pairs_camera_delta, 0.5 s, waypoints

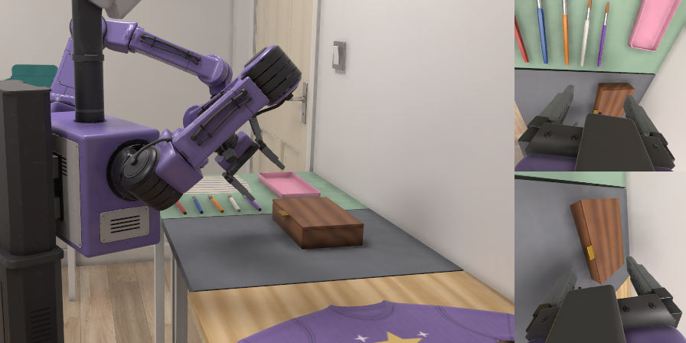R 17 21 1600, 68 65 34, 69 -72 2, 94. L -42 -67 1777, 33 92 20, 92 -36 17, 94. Base. Camera 508, 3 -98 -22

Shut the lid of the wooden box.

R: position x=-7 y=-17 z=-6 rotation rx=-0.3 ry=+0.2 rz=+0.1 | L: position x=+1 y=+1 z=+1 | base forward=+0 left=+0 turn_left=+0.0
